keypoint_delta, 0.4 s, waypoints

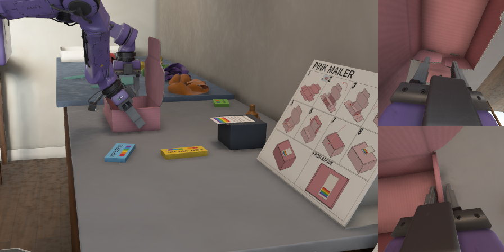R -158 372 1534, 58 81 9, 26 -8 -96, 27. L -222 319 1760, 2 100 0, -97 2 -26, 54. Base. Camera 401, 0 24 97, 100 -1 0

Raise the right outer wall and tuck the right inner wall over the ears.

R503515498503497494498500511 L503511502492499497501501500 B500500500
